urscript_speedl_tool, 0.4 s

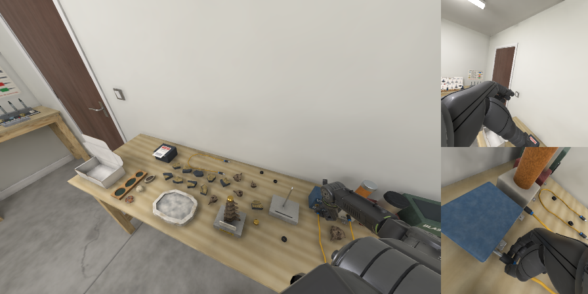R 486 708 372, -32 92 23, 85 38 -36, 9, tips 12 26 104, 19 49 105, 5 47 105, -9 36 47, -18 35 43. L -408 23 203, 40 53 75, 74 29 -61, 81, tips 13 10 103, 18 -89 104, 3 -89 105, -11 -90 102, -24 -88 86. Base. Head -24 38. Camera 1597, 0 62 78, 100 0 0

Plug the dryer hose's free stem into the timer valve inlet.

speedl(in_tool([0.011, 0.000, 0.000, 0.00, 0.00, 0.00]), a=5) # right
rq_move(255) # right
set_thumb([0.000, 0.000, 0.000]) # right
set_index([0.000, 0.000, 0.000]) # right
set_middle([0.000, 0.000, 0.000]) # right
set_ring([0.000, 0.000, 0.000]) # right
set_little([0.000, 0.000, 0.000]) # right
speedl(in_tool([0.000, 0.000, 0.000, 0.00, 0.00, 0.00]), a=5) # left
rq_move(0) # left
set_thumb([0.000, 0.000, 0.000]) # left
set_index([0.000, 0.000, 0.000]) # left
set_middle([0.000, 0.000, 0.000]) # left
set_ring([0.000, 0.000, 0.000]) # left
set_little([0.000, 0.000, 0.000]) # left
set_base([0.000, 0.000, 0.000])
set_head([0.00, 0.00])
